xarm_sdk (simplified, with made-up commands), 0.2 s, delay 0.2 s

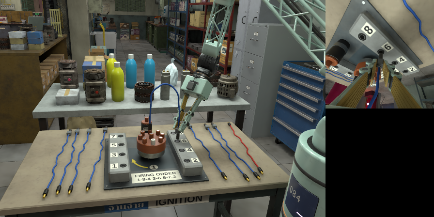R 390 -532 139, 45 35 -82, -62 78 -1, 20. Base. Camera 675 586 655, -17 -92 -35, -99 17 3
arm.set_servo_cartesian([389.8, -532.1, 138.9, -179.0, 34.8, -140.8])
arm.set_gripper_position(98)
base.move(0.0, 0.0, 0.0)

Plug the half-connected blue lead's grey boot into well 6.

arm.set_servo_cartesian([391.1, -532.6, 133.8, -178.5, 34.8, -140.4])
arm.set_gripper_position(1)
base.move(0.2, -0.1, 0.0)
